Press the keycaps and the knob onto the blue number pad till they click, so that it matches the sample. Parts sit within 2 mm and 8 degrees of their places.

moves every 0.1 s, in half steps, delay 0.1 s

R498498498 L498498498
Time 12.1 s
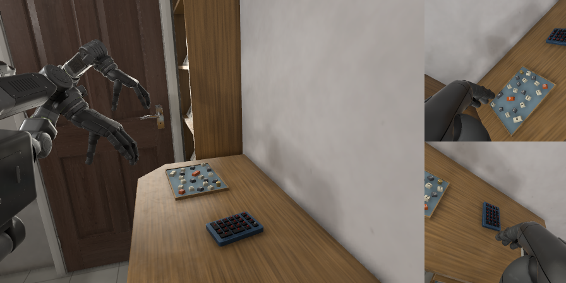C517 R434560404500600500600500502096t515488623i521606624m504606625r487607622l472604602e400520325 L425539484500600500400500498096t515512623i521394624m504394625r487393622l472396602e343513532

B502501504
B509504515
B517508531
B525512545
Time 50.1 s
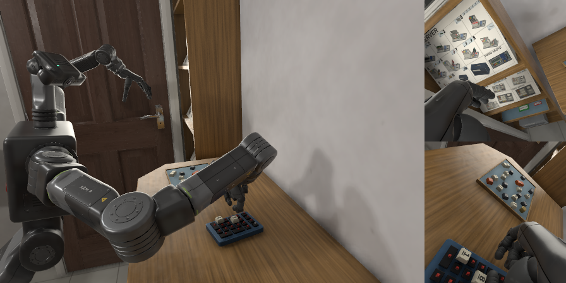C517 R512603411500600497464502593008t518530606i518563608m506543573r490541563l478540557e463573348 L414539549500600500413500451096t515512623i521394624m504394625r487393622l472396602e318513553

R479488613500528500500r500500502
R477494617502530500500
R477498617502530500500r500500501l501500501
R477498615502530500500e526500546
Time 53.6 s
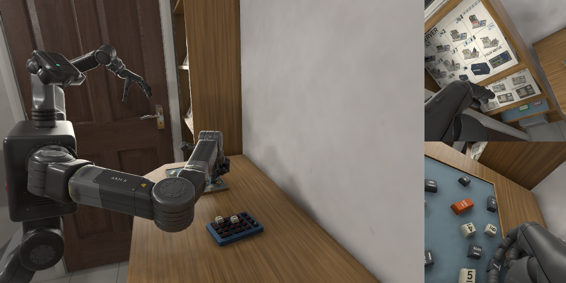C517 R500614475500600500521500598005t518531607i518560608m506544573r490540566l479539559e476579378 L414539549500600500413500451096t515512623i521394624m504394625r487393622l472396602e318513553

Rt501511495m500500497
Ri502490495m500500497r500500497l501501497
Rm500500497r500500497
Rm500500497l500500498
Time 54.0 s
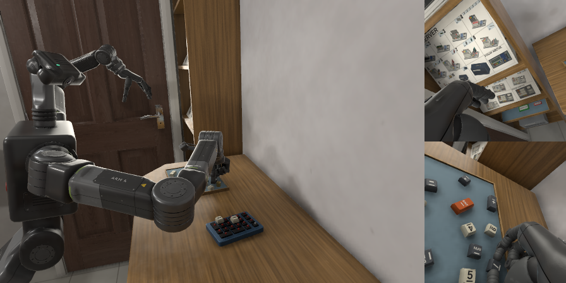C517 R500614475500600500521500598005t518532607i519560608m506544570r490540562l479539556e476579378 L414539549500600500413500451096t515512623i521394624m504394625r487393622l472396602e318513553

Rt501511494m500500497r500500497l500500498
R498492498
R498480498m500500497r500501497l500501498
R499466494500506500500
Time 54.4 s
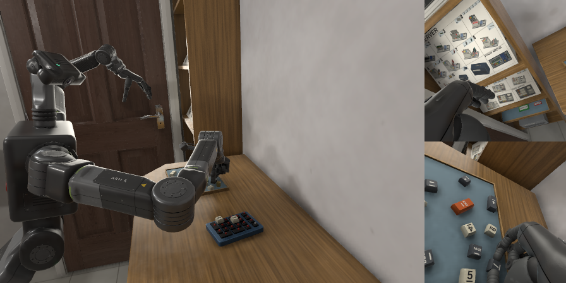C517 R499613475500600500521500598005t518532607i519560609m507544566r490540559l479540554e476579378 L414539549500600500413500451096t515512623i521394624m504394625r487393622l472396602e318513553

R502458484500516500500
R507454467500532500500t501511495i501489494m500501498r499501498l500501498
R509452451500550500500
R512460439500564500500
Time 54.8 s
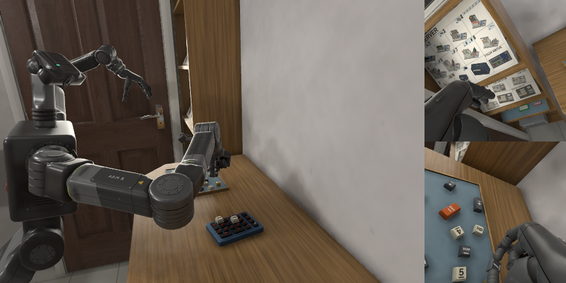C517 R501605471500600500538500593005t518532607i518560609m507544564r490541557l478541552e476576375 L414539549500600500413500451096t515512623i521394624m504394625r487393622l472396602e318513553

R514480432500570500500r500502499
R516494432500570500500
R516500434500572500500
R514500434498572500500e492488479
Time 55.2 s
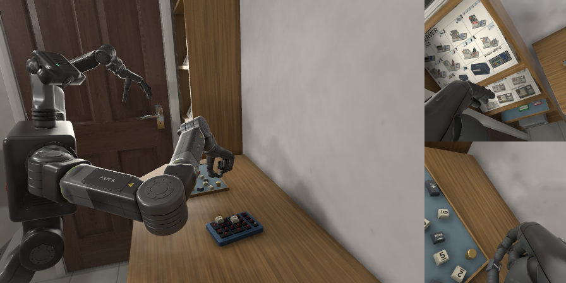C517 R504601456500600501578500562005t518532607i518560609m506545563r490543556l478541551e473573366 L414539549500600500413500451096t515512623i521394624m504394625r487393622l472396602e318513553

R514498434498570500500
R516496432498572500500
R514498434500572500500
R514500434500572500500
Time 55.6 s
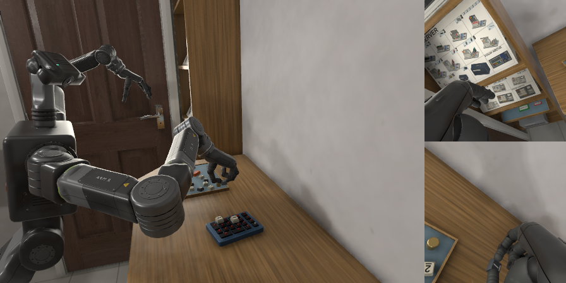C517 R508601440500600501600499506005t518532607i518560609m507545563r490543556l478541551e471571362 L414539549500600500413500451096t515512623i521394624m504394625r487393622l472396602e318513553

R514500434498570502500
R514498432498572502500e502490502
R514498434498572500500e502476500
R516498434498572500500e502466500
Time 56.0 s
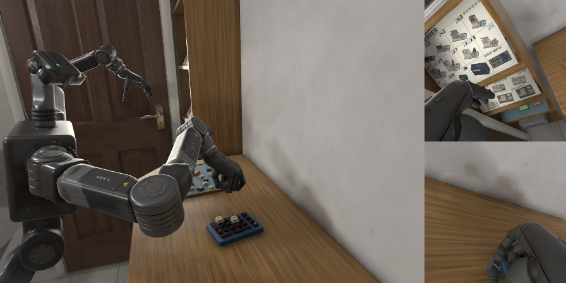C517 R511601426501600501589500455005t518532607i518560609m507545563r490543556l478541551e471569362 L414539549500600500413500451096t515512623i521394624m504394625r487393622l472396602e318513553

R516498434498570502500e500448500
R514498434498570502500e496434496
R514498434500570500500e494434499
R511508445500558500500e494452499
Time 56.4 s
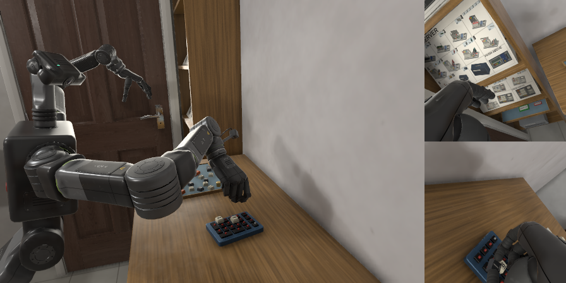C517 R515601412500600500554500416005t518532607i518560609m507545563r490543556l478541551e470557361 L414539549500600500413500451096t515512623i521394624m504394625r487393622l472396602e318513553

R507522463498540500500e498478502
R504526480498524500500e500490504
R501522492e500490504
R498510498
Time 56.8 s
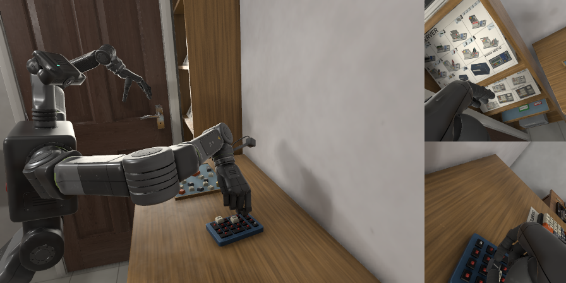C517 R516606406500600500536500407005t518532607i518560609m507545563r490543556l478541551e470553361 L414539549500600500413500451096t515512623i521394624m504394625r487393622l472396602e318513553

R496504500
hold
R500498500
hold
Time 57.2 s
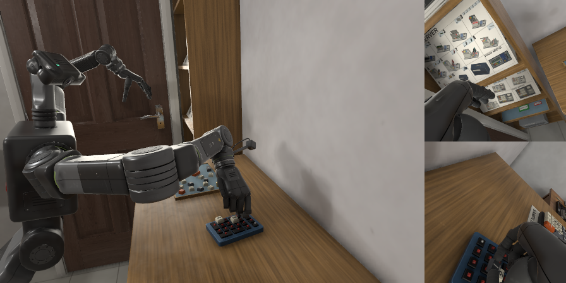C517 R516607406500600500536500407005t518532607i518560609m507545563r490543556l478541551e470553361 L414539549500600500413500451096t515512623i521394624m504394625r487393622l472396602e318513553

R500500500500496500500
R500506500500490500500
R500510498500488500500e495494492
R500510498e495488494
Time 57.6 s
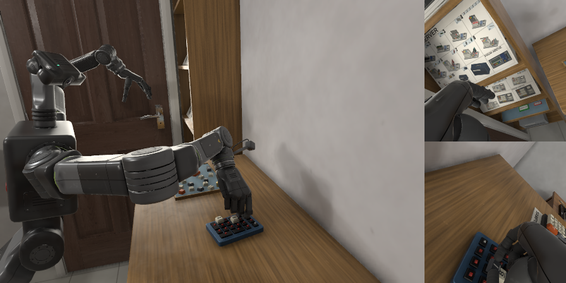C517 R516609406500600500541500409005t518532607i518560609m507545563r490543556l478541551e470552361 L414539549500600500413500451096t515512623i521394624m504394625r487393622l472396602e318513553

R500506500e498492498
R498506500
R498504500
R498508500
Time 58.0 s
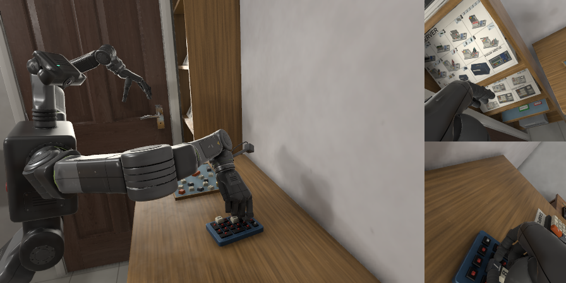C517 R517610406500600500542500409005t518532607i518560609m507545563r490543556l478541551e470552361 L414539549500600500413500451096t515512623i521394624m504394625r487393622l472396602e318513553

R500510498
R500512498
R500514498
hold
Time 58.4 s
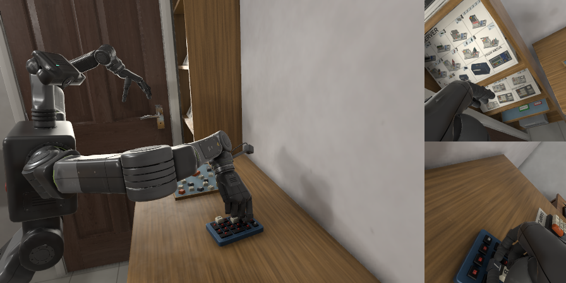C517 R516611406500600500542500409005t518532606i518561608m507545563r490543556l478541551e470552361 L413539549500600500413500451096t515512623i521394624m504394625r487393622l472396602e318513553

R500512498
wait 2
R500504498
R500498498t501508496i502491496
R500496498t500503499i500497499
Rt500499500i500501500
